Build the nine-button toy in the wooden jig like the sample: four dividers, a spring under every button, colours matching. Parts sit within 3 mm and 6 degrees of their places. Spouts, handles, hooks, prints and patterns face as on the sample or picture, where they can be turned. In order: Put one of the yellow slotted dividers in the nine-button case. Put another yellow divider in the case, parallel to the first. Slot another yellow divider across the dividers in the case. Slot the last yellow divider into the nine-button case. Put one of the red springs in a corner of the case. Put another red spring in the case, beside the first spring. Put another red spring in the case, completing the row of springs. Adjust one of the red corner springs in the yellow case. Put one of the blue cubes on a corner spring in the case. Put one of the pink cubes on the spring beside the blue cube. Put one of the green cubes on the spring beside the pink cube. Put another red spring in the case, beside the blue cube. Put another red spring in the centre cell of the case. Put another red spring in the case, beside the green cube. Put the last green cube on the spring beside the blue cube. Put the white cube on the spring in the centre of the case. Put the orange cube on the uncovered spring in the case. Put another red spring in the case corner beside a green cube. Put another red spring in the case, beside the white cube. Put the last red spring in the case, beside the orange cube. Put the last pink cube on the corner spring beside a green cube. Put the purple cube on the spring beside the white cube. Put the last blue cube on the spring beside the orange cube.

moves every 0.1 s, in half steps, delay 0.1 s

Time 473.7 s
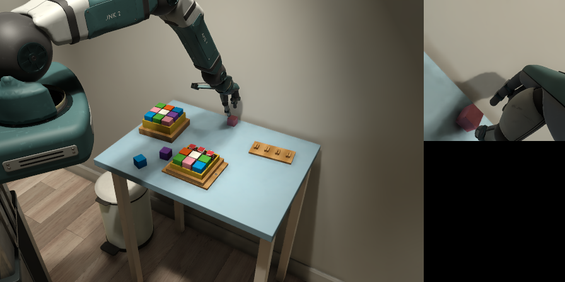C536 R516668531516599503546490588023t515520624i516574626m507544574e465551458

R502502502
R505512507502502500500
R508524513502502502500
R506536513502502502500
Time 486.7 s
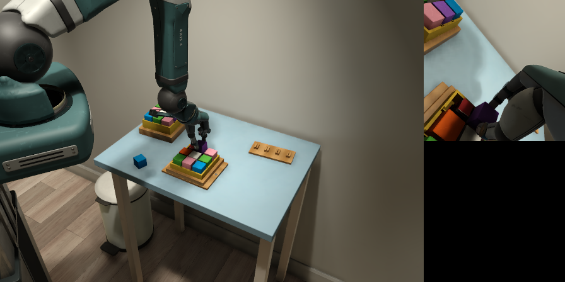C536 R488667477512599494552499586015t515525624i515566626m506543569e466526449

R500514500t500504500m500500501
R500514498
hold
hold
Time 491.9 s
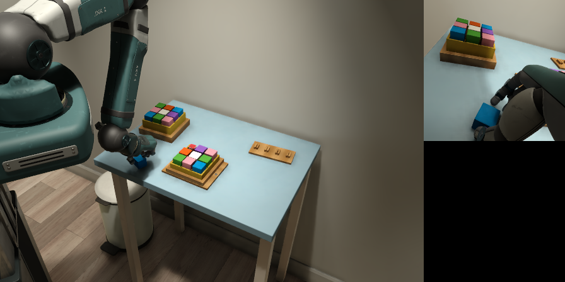C536 R440679472475592531578500563025t515519624i515575625m507543574e447551467

Ri500496500
Rt500503500i500496500
Rt500503500i500496500
Rt500503500i500496500
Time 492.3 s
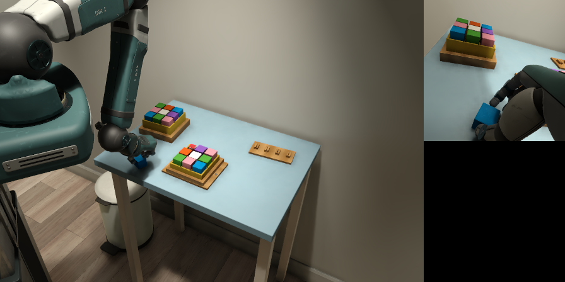C536 R441679472475592531578500563019t515522624i515570625m507543574e447551467

Rt500503500i500496500
Rt500503500i500496500
Rt500502500i500498500
Ri501497499m500500498
Rt500504499i501495499m500500497
Ri500495499m500500497
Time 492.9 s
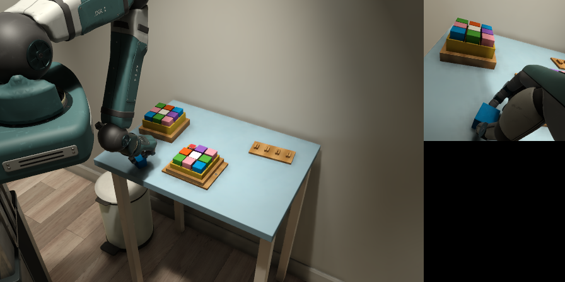C536 R441679472475592531578500563016t516524624i515567626m507543573e447551467

Rt500505499i500496499m500500497
hold
Rm500501498
R500500500498498500500
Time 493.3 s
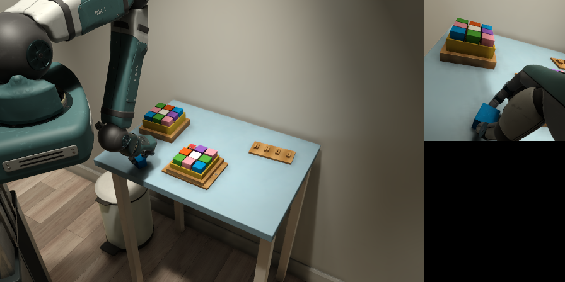C536 R441679472475592531578500563015t515525624i515566625m507543570e447551467

R500500502491488493500
R499500504486478486500
R497498506484472484500
R497498506482470483500
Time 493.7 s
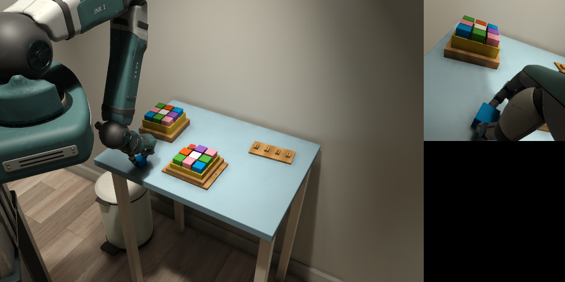C536 R441679472477594524572500569015t516525624i515566625m507544569e447548467

R497500506484470482500
R497500504486468482500
R496500503488468482500
R496500503488468480500
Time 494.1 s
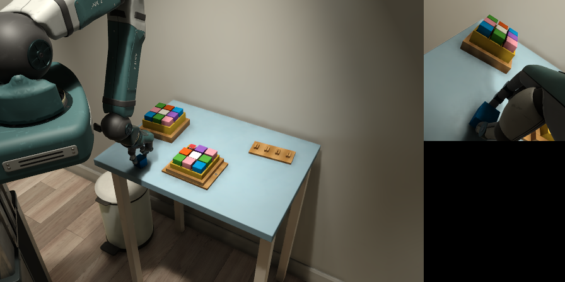C536 R440679472486599509555500583015t516525624i515566625m507544569e445544467

R496500503490468481500
R496500503492468481500
R494500501492468481500
R494500501495468479500
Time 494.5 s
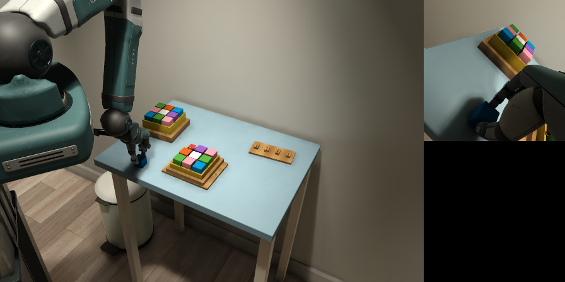C536 R440679473500600500534500594015t516525624i515566625m507544569e442541468

R496500499495468479500
R496502499497468479500
R494502499499470480500
R494502499499470478500
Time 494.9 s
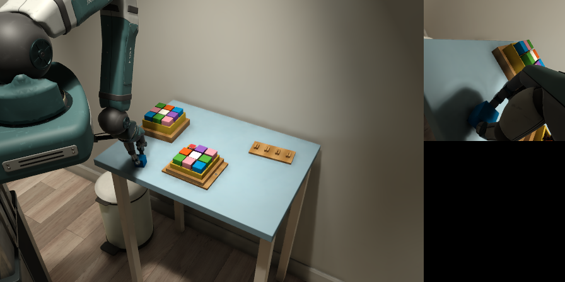C536 R440679473515599498511500599015t516525624i515566625m507544569e440541469

R494502497499470478500
R494502497501470476500
R494502497503470476500
R496502497503472476500
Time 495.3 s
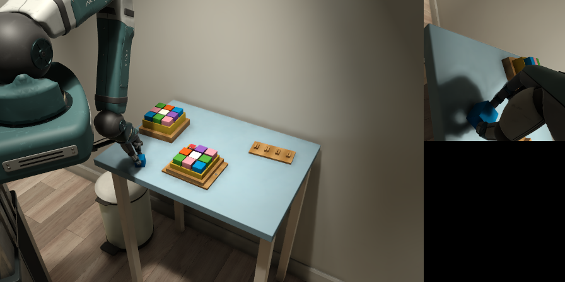C536 R439679473531595503489500599015t516525624i515567625m507544569e438544470

R498502498504480482500
R500498498
R502480498
R508462501500504502500
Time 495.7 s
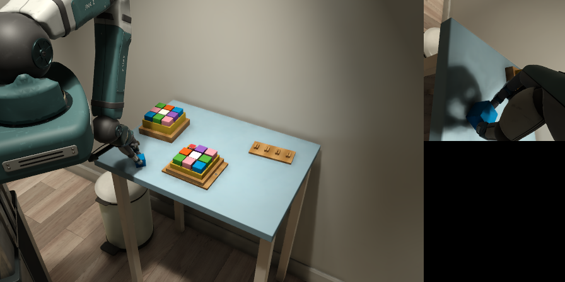C536 R439678472542590511475500597015t516525624i515567625m507544569e436547471

R526452505499516508500
R541454510500526512500
R553462511502530514500
R559472512502532514500
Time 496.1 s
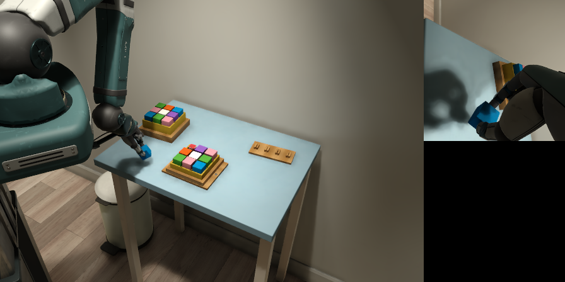C536 R443670473538592507485499599015t516525624i515567625m507544569e440536467

R561478512500532514500
R565482513500532514500
R565484511502532512500
R567484511504532513500
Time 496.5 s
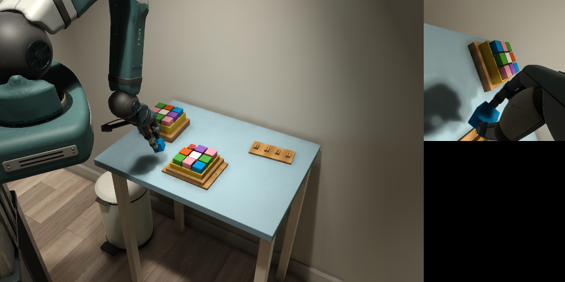C536 R455665476529596499508498600015t516525624i515567625m507544569e448527461

R569486511504532513500
R569486511502532512500
R571488511502532514500
R569492511504530513500
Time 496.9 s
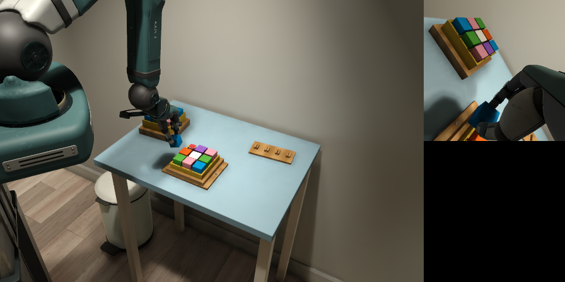C536 R469662478519598496532498595015t516525624i515567625m507544569e456522455

R559504508505526511500
R544512506503520508500
R524510503501512504500
R510502499
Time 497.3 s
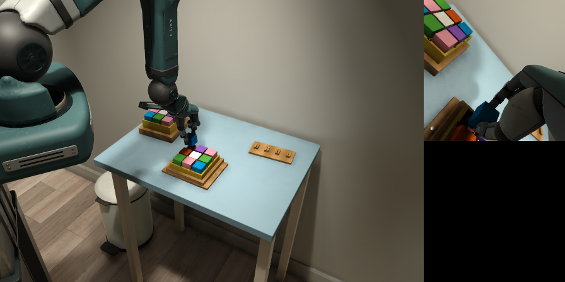C536 R480662481509599496549499587015t516525624i515567625m507544569e461522451

hold
R500500498500500500500
R498500500
R485492504502498502500
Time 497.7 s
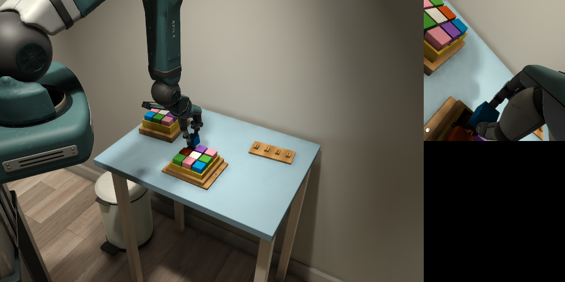C536 R482663480508600496551499586015t516525624i515567625m507544569e462522451

R467486506
R444496509503496506500
R428514513505496509500
R421534516507498511500
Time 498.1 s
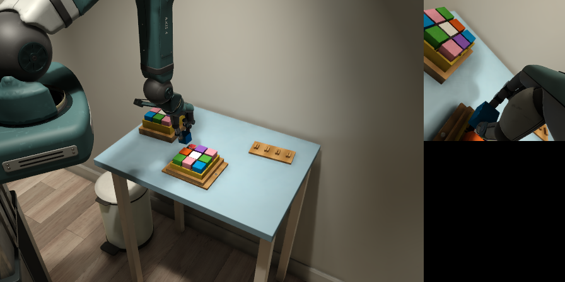C536 R473662482506600498550499587015t515525624i515567625m507544569e458521452

R423546514507498511500
R442556510505502511500
R463562507505504509500
R481554504
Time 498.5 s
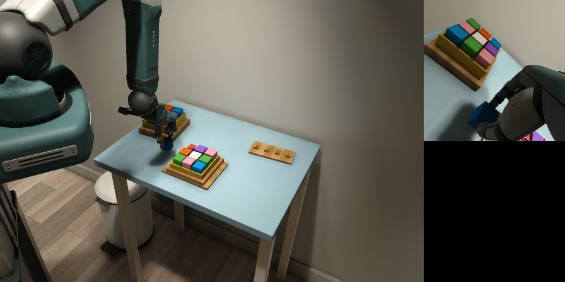C536 R460672485498600502550499587015t515525624i515567625m507544569e452530460

R492540501
R496520501497492496500
R498506502493482489500
R498502502492478487500
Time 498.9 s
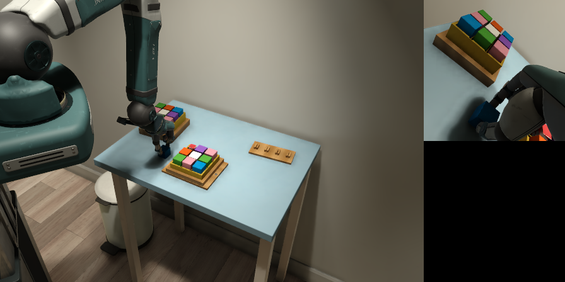C536 R458679485499600502547499588015t516525624i515566625m507544569e452539463

R496502501492476485500
R496502499494476485500
R496502499494478487500t499503500i500497500
R498502500495486491500t500501500i500499500
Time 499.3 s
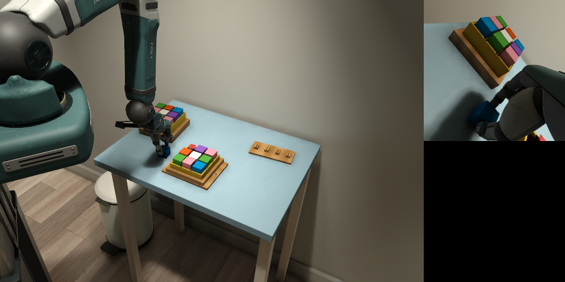C536 R458679485509600498531499595015t516525624i515567625m507544569e450539464

Rt500499500i500501500
Rt500497500i500503500
hold
hold
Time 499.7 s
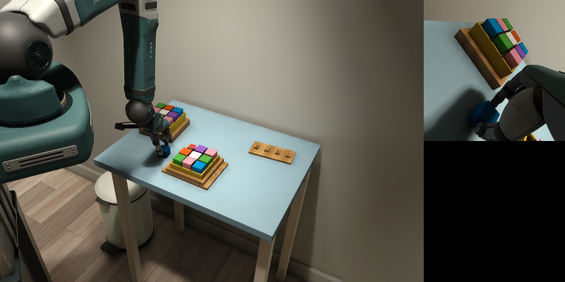C536 R458679485512599497527500596018t516523624i515569625m507544569e450538464

Ri500502500m500500502
hold
Rt499500500
Rm500500502
hold
Rm499500502
Rm499500502
R500498500500502502500
R502496500503512508500m500500502
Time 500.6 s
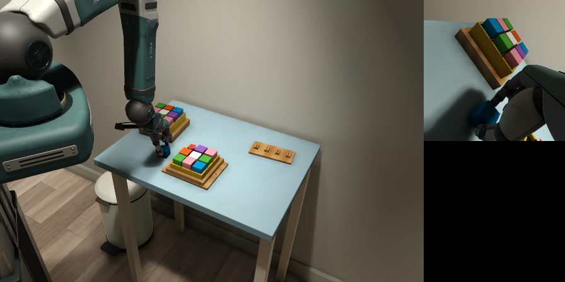C536 R458679485512599497527500596020t515522624i515571625m506544572e450539464

R504494501504522515500
R504496501505518511500
hold
R500500498500500500500
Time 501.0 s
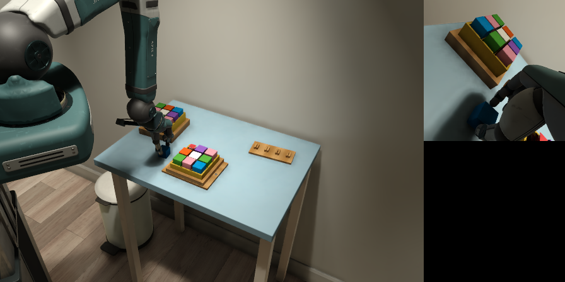C536 R458678486505600498538500593020t515522624i515572625m506544574e451538464

Rt500505500i500495500
hold
Ri500495500
Rt500500499i500498500
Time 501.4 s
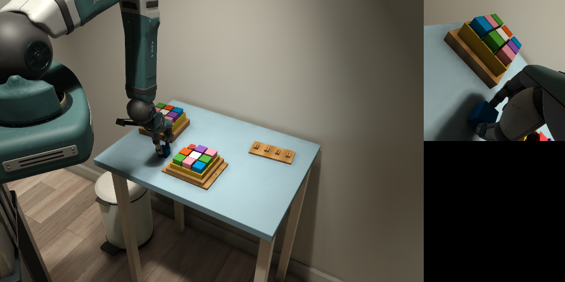C536 R458678485505600498538500593016t515525624i515569626m506544574e451538464

Rt500503499i500495499m500500499
Rm500500497
Rt500504500
Rm500500497
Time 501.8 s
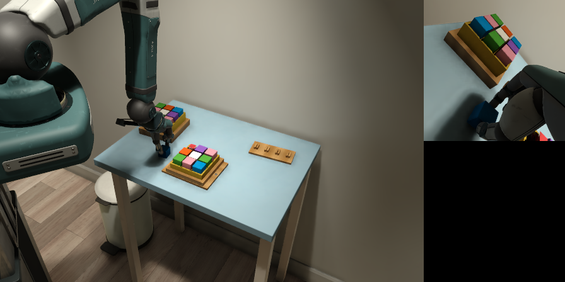C536 R458678485505600498538500593015t515525624i515567626m506544573e451538464

Rm500500497
hold
hold
R504476501
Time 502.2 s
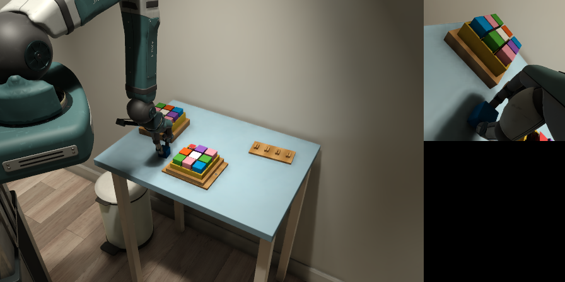C536 R458678485505600498538500593015t515525624i515567625m506544569e451538464

R510450497500502500500
R535434493500506498500
R562434486499512496500
R583444483499516496500
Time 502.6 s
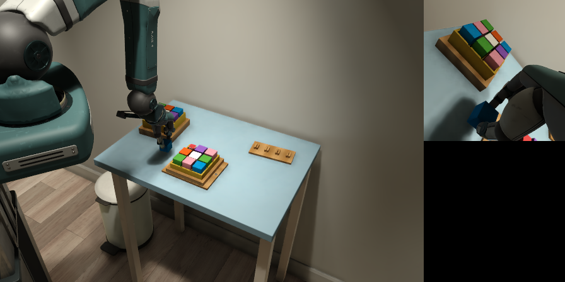C536 R461670485506600498539500592015t515525625i515567625m506544569e452529460

R589462480499518496500
R575486482499514496500
R554502487498510498500
R529506492
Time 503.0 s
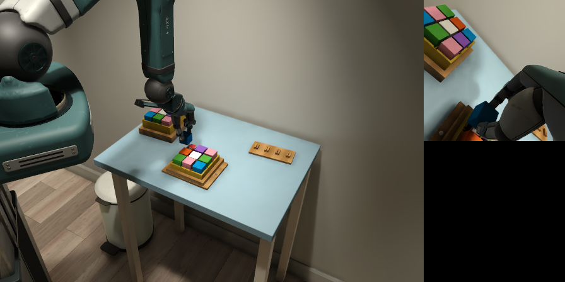C536 R478662481508600497549499587015t515525624i515567625m506544569e459521452

hold
R502500498500500498500
hold
hold
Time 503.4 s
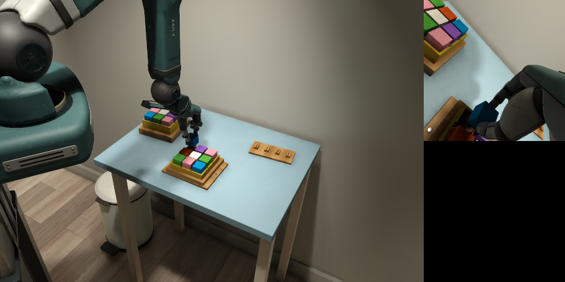C536 R481662480508600496551499586015t515525624i515567625m506544569e462522451

R500506500
R500514500498500500500t500503499i501497499
R498522500i501498499
R498524500
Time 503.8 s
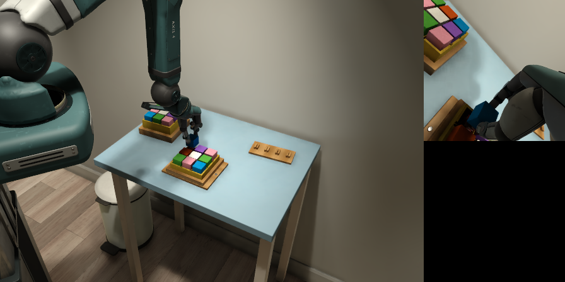C536 R481664480508600496551500586015t515525624i515567625m506544569e462523451

R498522502500500500500t500502500i500498500m500500501
R498518502
R498516500
R500514500m500500501
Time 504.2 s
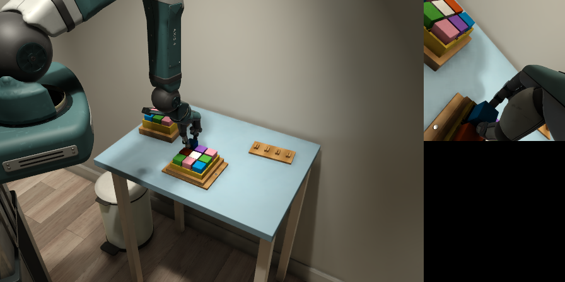C536 R481668481508600495551500586015t515525624i515568626m506544569e463528453

R498508500
R496502501500498500500
R496500501m500500501
hold
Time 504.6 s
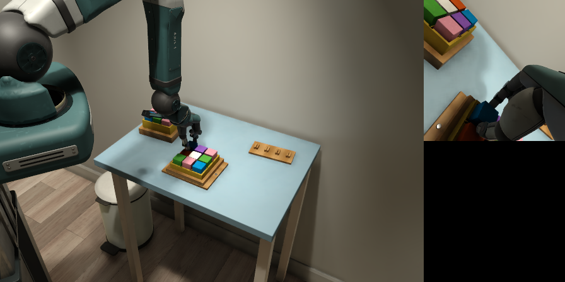C536 R480670481508600495550500586015t515525625i515568626m506544570e463529453

R504500501
R506500499500502500500
hold
hold
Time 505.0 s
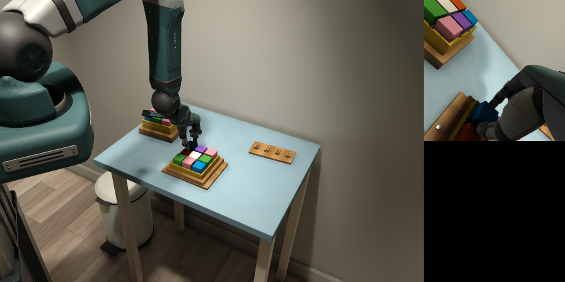C536 R481670481508600495550500586015t515525625i515568626m506544571e463530453

hold
Rt500501500i500499500
Rt501500500i500499500
Rt500498500i500502500
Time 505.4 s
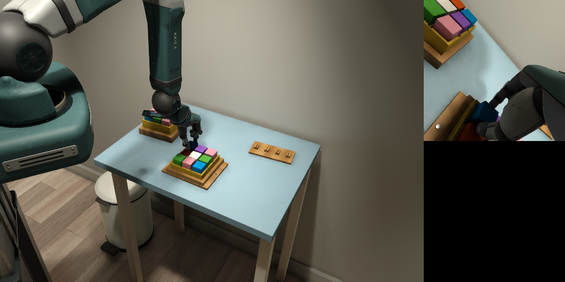C536 R481670481508600495551500586016t515525625i515568626m506544571e463530453

Rt500497500i500502500
Ri500502500
Rt500499500
R502500502
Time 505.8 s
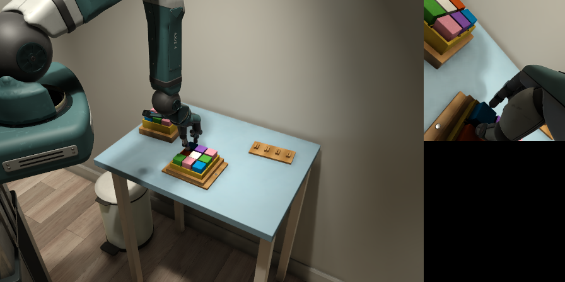C536 R481670481508600495551500586019t515523625i515570626m506544571e463530453

hold
hold
hold
hold
hold
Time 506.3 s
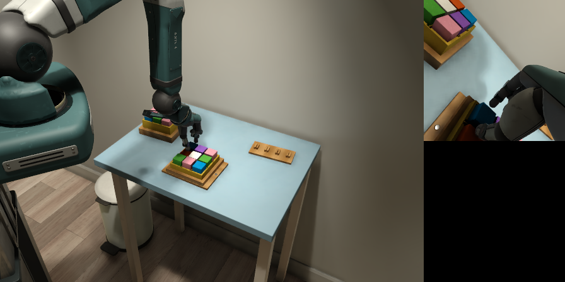C536 R481670481508600495551500586019t515522625i515570626m506544571e463530453

R500480500
R500458498t500495500i500506500
R502448484497506504500t500483500i500517500m500500502
R504448468495512509500t500482500i500518500
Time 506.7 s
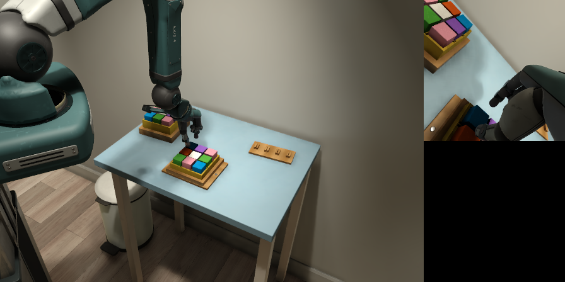C536 R481665481508600495551500586023t515521625i515573626m506544571e462525452

R506456454490516515500m500500503
R509466447487520519500
R509474445487524519500
R511476445489524519500
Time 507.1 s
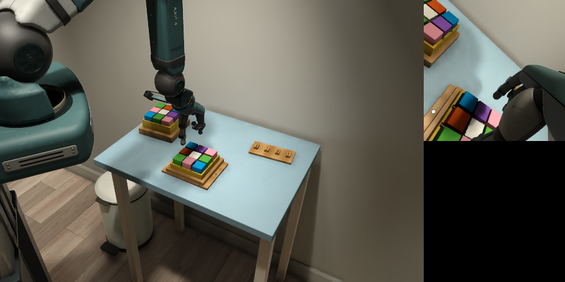C536 R482656471496599488561512578047t515504625i515589626m506544574e462514445

R509478451490520517500
R507482461492516513500
R505490476495510507500
hold
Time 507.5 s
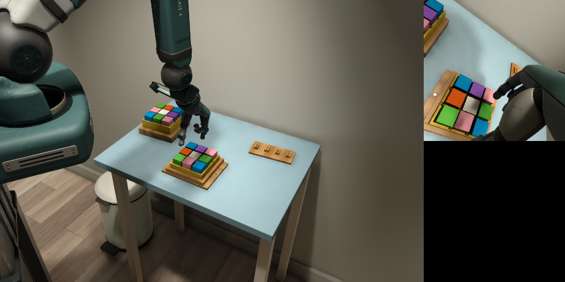C536 R483652461483597484570523568047t515504625i515589626m506544574e464508438

hold
hold
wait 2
R502500498
hold
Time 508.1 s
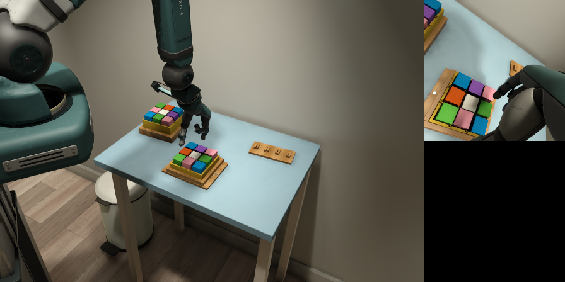C536 R483652461483597483570524567047t515504625i515589626m506544574e464507437

hold
hold
hold
hold
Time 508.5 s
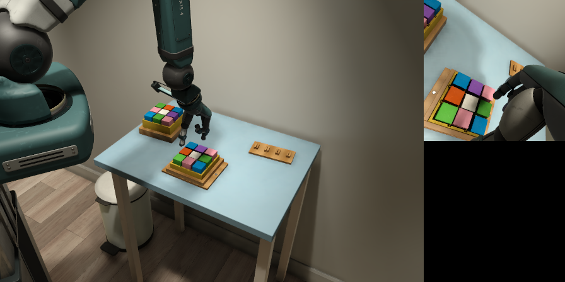C536 R483652461483597483570524567047t515504625i515589626m506544574e464507437

hold
hold
hold
hold
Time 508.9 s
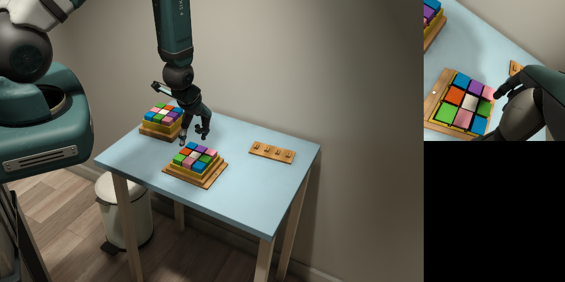C536 R483652461483597483570524567047t515504625i515589626m506544574e464507437

done
